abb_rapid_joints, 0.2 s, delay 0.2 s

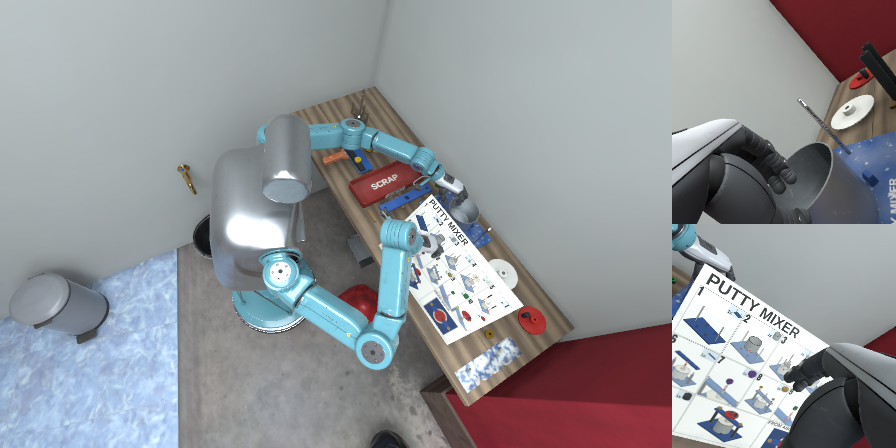R joints 103 48 -48 119 75 -112 60, 477 -221 275, 0 0 -100, 100 0 0, 96, tips 15 -12 123, 21 106 124, 4 106 125. L joints 92 15 -72 62 57 -42 20, 743 22 126, 32 -19 -93, -80 47 -37, 27, tips 15 -26 124, 21 -67 125, 4 -68 126. Torso joints 226. Base. Camera 131 -514 1107, 14 44 -88, 98 -16 8
T_ROB_R: MoveAbsJ [102.8,47.6,-48.3,119.3,75.4,-112.3,60.2], vmax, fine, tool0;
T_ROB_R: g_MoveTo 96.0;
T_ROB_R: Set_thumb [15.0,-12.0,123.1];
T_ROB_R: Set_index [21.2,105.6,124.3];
T_ROB_R: Set_middle [4.0,106.3,125.3];
T_ROB_L: MoveAbsJ [91.8,15.1,-71.8,61.6,57.3,-42.1,19.6], vmax, fine, tool0;
T_ROB_L: g_MoveTo 26.6;
T_ROB_L: Set_thumb [15.2,-25.8,124.4];
T_ROB_L: Set_index [21.1,-67.1,125.3];
T_ROB_L: Set_middle [4.5,-67.7,125.6];
Set_torso [226.3];
Set_base [0.0,0.0,0.0];

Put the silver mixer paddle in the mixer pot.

T_ROB_L: g_MoveTo 65.3;
T_ROB_L: Set_thumb [15.0,11.7,123.5];
T_ROB_L: Set_index [15.8,-104.9,124.3];
T_ROB_L: Set_middle [6.3,-42.8,76.8];
